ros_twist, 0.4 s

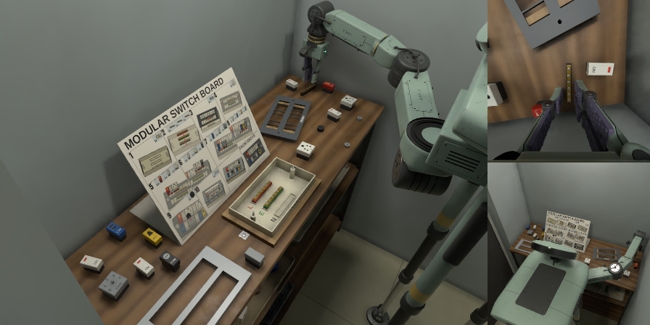R 719 -419 866, 0 0 -100, 98 -18 0, 20. Base. Camera 235 741 1566, 41 -60 -69, -82 -57 1

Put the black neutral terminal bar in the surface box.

twist: {linear: {x: 0.003, y: 0.000, z: -0.093}, angular: {x: 0.00, y: 0.00, z: 0.02}}
gripper: {position: 0.020}
cmd_vel: {linear: {x: 0.000, y: 0.000}, angular: {z: 0.000}}
